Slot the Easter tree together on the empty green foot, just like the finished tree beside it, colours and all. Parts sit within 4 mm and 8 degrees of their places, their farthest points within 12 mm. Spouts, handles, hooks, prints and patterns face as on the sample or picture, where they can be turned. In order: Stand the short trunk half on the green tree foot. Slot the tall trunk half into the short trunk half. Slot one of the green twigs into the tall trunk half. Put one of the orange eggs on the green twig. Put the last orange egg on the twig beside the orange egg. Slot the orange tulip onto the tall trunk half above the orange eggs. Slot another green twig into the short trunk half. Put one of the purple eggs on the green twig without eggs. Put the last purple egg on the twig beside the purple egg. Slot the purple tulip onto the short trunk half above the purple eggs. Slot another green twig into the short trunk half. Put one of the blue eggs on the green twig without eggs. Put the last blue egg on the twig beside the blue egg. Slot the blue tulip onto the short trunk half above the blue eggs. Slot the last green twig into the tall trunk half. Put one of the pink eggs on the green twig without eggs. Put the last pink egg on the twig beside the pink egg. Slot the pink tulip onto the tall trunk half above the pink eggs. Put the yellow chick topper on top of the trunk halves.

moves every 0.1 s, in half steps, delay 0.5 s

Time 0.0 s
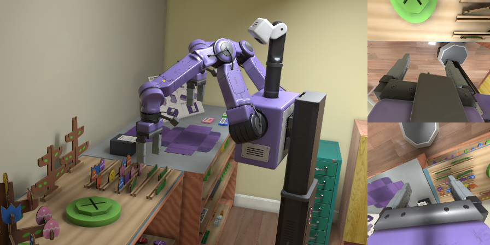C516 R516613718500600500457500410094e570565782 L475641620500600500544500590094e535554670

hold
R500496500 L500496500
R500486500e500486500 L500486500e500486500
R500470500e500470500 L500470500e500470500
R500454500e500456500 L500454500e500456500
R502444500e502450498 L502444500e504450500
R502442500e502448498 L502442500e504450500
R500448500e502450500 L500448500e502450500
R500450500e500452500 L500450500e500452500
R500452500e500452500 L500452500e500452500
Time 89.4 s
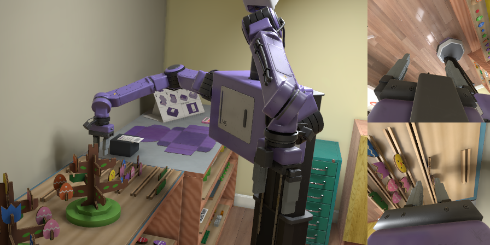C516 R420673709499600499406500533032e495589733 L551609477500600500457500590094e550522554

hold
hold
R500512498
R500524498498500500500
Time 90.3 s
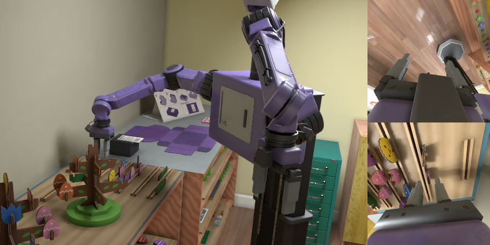C516 R419677715500600500404500529032e494589732 L551609477500600500457500590094e549522554

R500504500500500500468
hold
hold
hold
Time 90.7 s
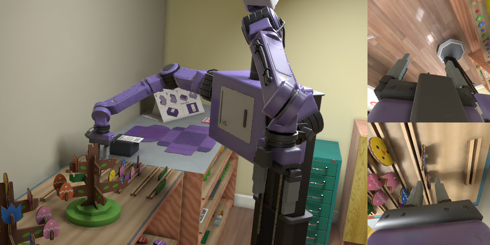C516 R419684715500600500404500528032e491588730 L551609477500600500457500590094e549522554

R500498500
R502486500
R500470498
R499446490500498500500
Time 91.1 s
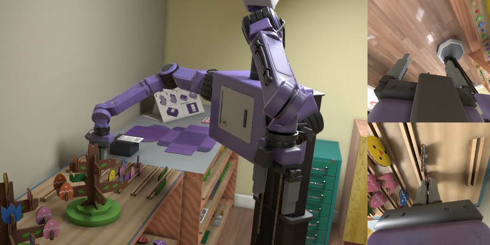C516 R419686715500600500404500529005e490588729 L551609477500600500457500590094e549522554

R496428476502494498500
R491426445502486498500
R484436411502478496500
R480448385501472494500
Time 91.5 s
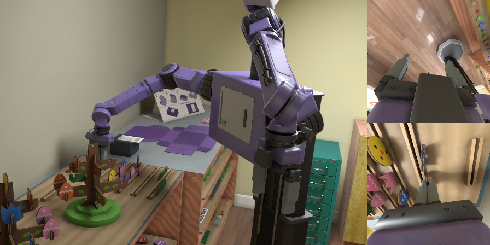C516 R419684715500600499404500529006e491588730 L551609477500600500457500590094e549522554

R477456376503466492500
R477460372501462492500e429470442
R479462371501460492500
R481462371499458492500
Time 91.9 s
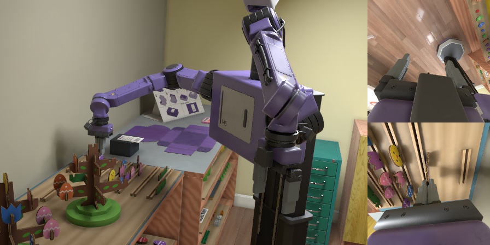C516 R418672708501600500403501523006e494588732 L551609477500600500457500590094e549522554

R479460371499458492500
R479460371499460492500
R477462372499462492500
R477462376497466492500
